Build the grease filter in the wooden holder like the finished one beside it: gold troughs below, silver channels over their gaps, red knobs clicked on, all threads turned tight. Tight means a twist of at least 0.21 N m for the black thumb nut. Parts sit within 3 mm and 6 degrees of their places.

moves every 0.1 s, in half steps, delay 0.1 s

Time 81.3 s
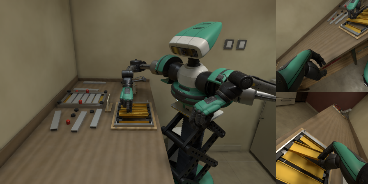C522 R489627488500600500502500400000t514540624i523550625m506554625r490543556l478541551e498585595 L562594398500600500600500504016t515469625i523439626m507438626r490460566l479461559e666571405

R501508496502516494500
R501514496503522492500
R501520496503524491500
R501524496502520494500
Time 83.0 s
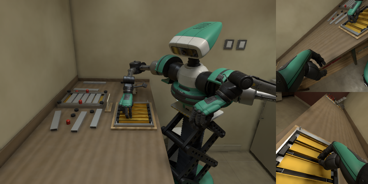C522 R490637487507600502483503402000t514539625i523550626m506555625r490543556l478541551e498588594 L562594397500600500600500504016t515469625i523439626m507438626r490460566l479461559e666571405

Rt500498500i500503501m500503500
Rt500497500i500505501m500503500
Rt501493500i500511500m500505500r500499504l500499502
Rt501492501i501514500l501498505
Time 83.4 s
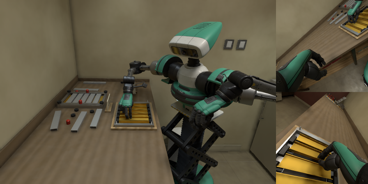C522 R489637487507600502483503402002t514539624i523555627m506558625r490543556l478541552e498588594 L562594398500600500600500504016t515469625i523439626m507438626r490460566l479461559e666571405

Rt501491501i501511500m500501500r500498507l500499504
Rt501491501i501501499
R501502503t501491501i500495499r500500503l500500502
Rt500490502m501499500r500500502
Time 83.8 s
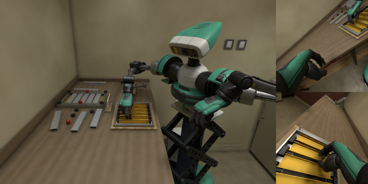C522 R489636487506600502483503402009t515536623i524562626m506560625r490541563l478540556e498588594 L562594397500600500600500504016t515469625i523439626m507438626r490460566l479461559e666571405

R501496503r500500502
R502488501t500490503l501500502
R501484496t500490503r500500502
R500488487t500498501
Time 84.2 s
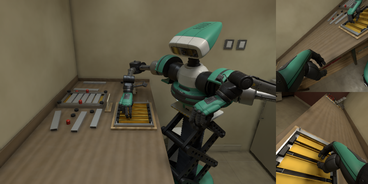C522 R490635486507600502483503402017t515527625i524559626m507559625r490541565l479540558e498588594 L562594398500600500600500504016t515469625i523439626m507438626r490460566l479461559e666571405

R500500487t500506499r500499501l500500501
R501512492
R501514498t500506499l500499501
R500512500
